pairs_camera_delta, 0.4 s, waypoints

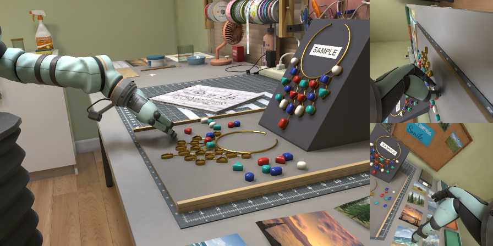R 20 -175 417, 7 95 30, 99 -4 -11, 81, tips 13 -10 103, 18 89 104, 3 90 105. L -32 19 816, 66 52 54, -51 -23 83, 4, tips 13 -27 105, 13 -50 106, 5 -37 58. Camera 286, -7 -95 -30

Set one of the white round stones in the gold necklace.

R: position x=+0 y=+0 z=+0 | L: position x=+0 y=+3 z=+1 rotation rx=+0.0 ry=+0.0 rz=+0.1 grip=-4 thumb thumb_x=+2 thumb_y=-7 thumb_z=-2 index index_x=+1 index_y=+5 index_z=-1 middle middle_x=+0 middle_y=+0 middle_z=+1
